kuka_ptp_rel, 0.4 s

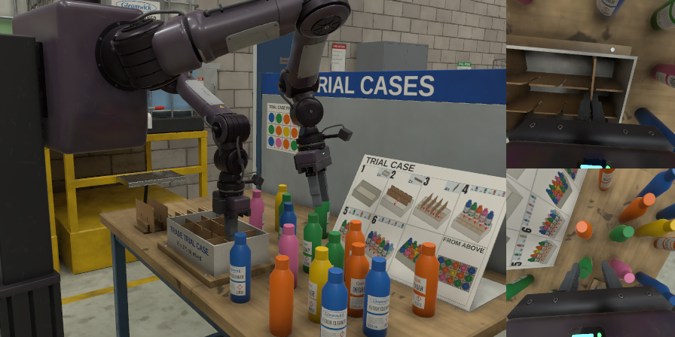R joints 116 42 -133 105 -69 3 38, 487 -284 1017, 7 -19 -98, -94 -35 0, 42. L joints 87 -10 -118 85 -62 -1 -3, 361 -101 894, 0 0 -100, -14 -99 0, 2. Torso joints 835. Base. Camera -332 -934 1290, 66 72 -19, 74 -68 1

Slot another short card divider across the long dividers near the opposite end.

L: PTP_REL {A1 -0.52, A2 -0.41, A3 -0.41, A4 -0.92, A5 0.22, A6 0.08, A7 -0.44}
L: GRIP(18.0)
